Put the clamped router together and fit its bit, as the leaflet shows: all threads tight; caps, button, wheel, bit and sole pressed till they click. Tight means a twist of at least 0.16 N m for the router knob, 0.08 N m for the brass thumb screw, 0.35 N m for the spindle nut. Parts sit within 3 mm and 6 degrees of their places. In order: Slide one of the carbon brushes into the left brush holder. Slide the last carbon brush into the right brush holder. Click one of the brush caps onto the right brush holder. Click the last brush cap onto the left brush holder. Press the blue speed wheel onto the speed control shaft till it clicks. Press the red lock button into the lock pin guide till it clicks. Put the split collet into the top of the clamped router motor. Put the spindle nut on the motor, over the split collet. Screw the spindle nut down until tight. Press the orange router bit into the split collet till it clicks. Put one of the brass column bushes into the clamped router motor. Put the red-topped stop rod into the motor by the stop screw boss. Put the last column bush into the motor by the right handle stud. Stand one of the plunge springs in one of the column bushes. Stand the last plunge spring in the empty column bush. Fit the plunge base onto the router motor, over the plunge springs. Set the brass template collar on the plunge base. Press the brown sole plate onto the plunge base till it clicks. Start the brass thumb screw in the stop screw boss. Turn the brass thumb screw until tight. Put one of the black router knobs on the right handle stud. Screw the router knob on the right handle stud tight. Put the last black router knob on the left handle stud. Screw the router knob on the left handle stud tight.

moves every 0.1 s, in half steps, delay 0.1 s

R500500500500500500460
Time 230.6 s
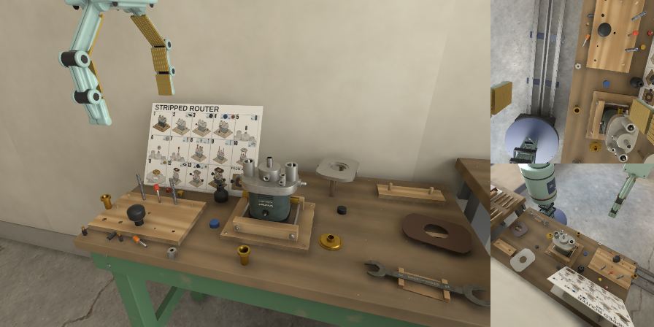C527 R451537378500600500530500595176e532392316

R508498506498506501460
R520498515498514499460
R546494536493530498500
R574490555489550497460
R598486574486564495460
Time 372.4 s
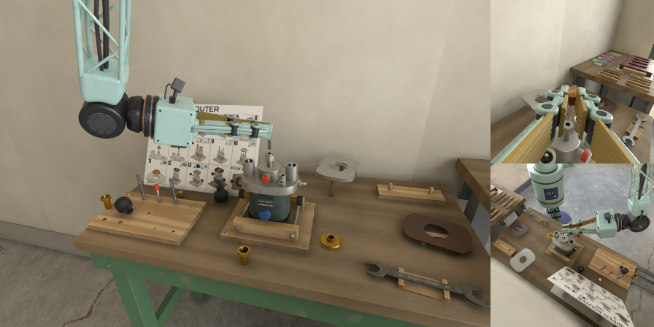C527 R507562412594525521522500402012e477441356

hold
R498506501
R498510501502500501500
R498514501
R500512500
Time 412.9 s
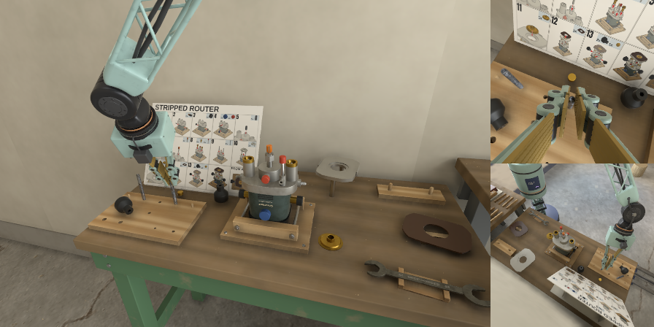C527 R440605434502587550600500495009e519465337

hold
R500486500
R500470500
R499456498
R502452499
R512450497500504500500
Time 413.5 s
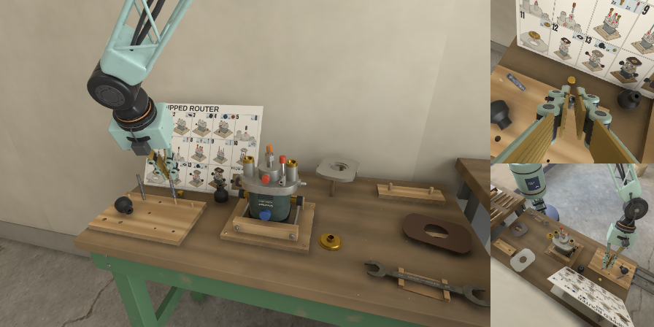C527 R440595434502587550600500495009e520460336

R527448491498510501500
R554440484498522501500
R581426477496532499500
R598416471496538499500
R607416468495542497500
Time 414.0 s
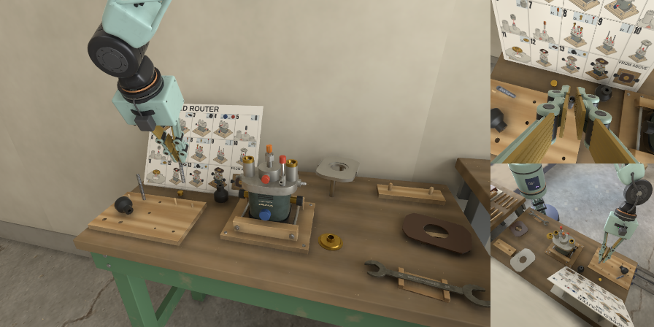C527 R455580429509587548597503476009e529442332

R612418469495544495500
R614420469497546495500
R614424469497548495500
R614430469498548494500
R604446471498544494500
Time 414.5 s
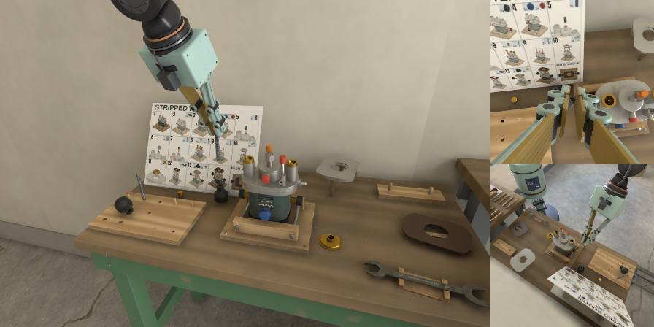C527 R488558420527588540578504438009e543422327

R589468475500538492500
R558494485498526492500
R531514492498514492500
hold
R502506499499502496500
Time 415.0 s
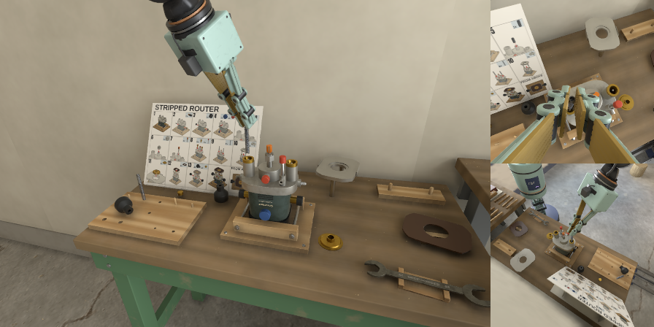C527 R498557417536587534568501427009e546419328

hold
R500502500
hold
hold
R500506500
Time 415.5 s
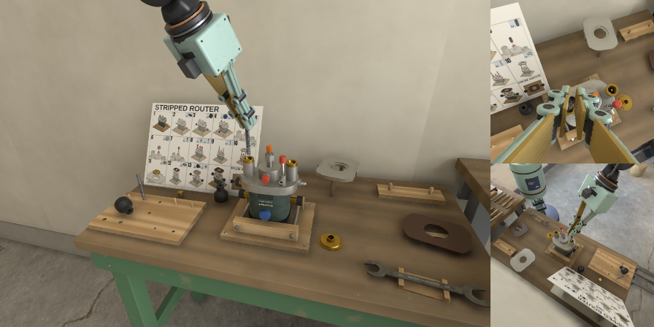C527 R498557417537587534568500426009e546420328

R500512500
R500516500
R500514500
R500512500
R500510500
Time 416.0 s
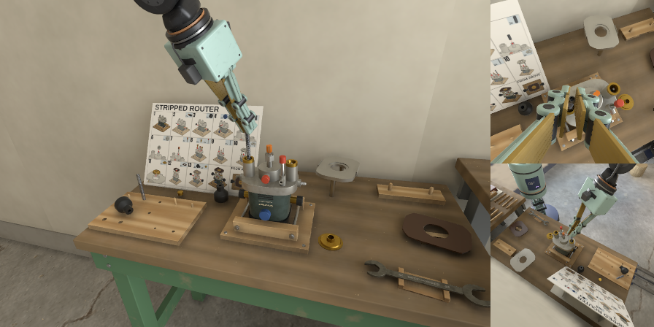C527 R498561417537587534568500426009e545421329

hold
hold
hold
R500506500
R500516500
R500528500
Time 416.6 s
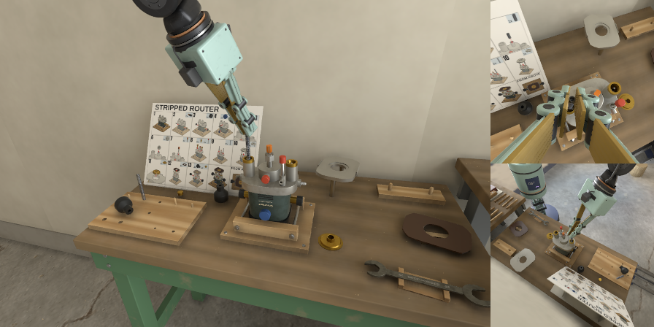C527 R498562417537587534568500426009e544422329

R500536500
R500536500
R500532500
R500522500
R500514500
